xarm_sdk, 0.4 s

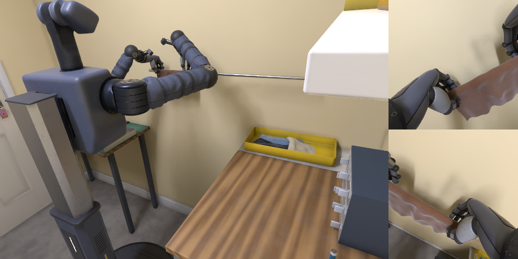R 659 -101 488, 1 11 -99, 100 -6 0, 23, tips 15 29 124, 21 67 125, 4 66 125, -13 65 122, -28 67 109. L 673 89 488, 37 -13 -92, -93 2 -37, 22, tips 15 -29 124, 21 -66 125, 4 -67 125, -12 -64 122, -27 -66 109. Base. Camera -474 -740 768, 79 43 -44, 45 -89 -8
right.set_servo_cartesian([658.9, -101.4, 488.1, 179.9, -6.5, 86.4])
right.set_gripper_position(200)
right.move_thumb(15.1, 29.2, 123.7)
right.move_index(21.1, 67.3, 125.0)
right.move_middle(4.3, 66.3, 125.0)
right.move_ring(-12.6, 64.8, 121.7)
right.move_little(-27.8, 67.1, 109.2)
left.set_servo_cartesian([672.7, 88.8, 487.7, -158.0, -6.7, -93.7])
left.set_gripper_position(197)
left.move_thumb(15.2, -29.5, 123.7)
left.move_index(21.1, -66.1, 124.7)
left.move_middle(4.0, -67.4, 125.3)
left.move_ring(-12.4, -64.4, 121.8)
left.move_little(-27.4, -66.2, 109.1)
base.move(0.0, 0.0, 0.0)

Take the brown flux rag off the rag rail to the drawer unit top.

right.set_servo_cartesian([658.8, -101.3, 488.1, 179.9, -6.5, 86.4])
right.set_gripper_position(44)
right.move_thumb(16.1, 42.1, 120.7)
right.move_index(21.0, 58.4, 123.3)
right.move_middle(3.7, 61.9, 124.0)
right.move_ring(-12.6, 60.8, 121.7)
right.move_little(-27.8, 63.1, 109.2)
left.set_gripper_position(138)
left.move_thumb(15.5, -35.3, 122.5)
left.move_index(21.1, -62.8, 124.7)
left.move_middle(4.0, -64.4, 125.0)
left.move_ring(-12.4, -61.3, 121.8)
left.move_little(-27.3, -63.1, 109.1)
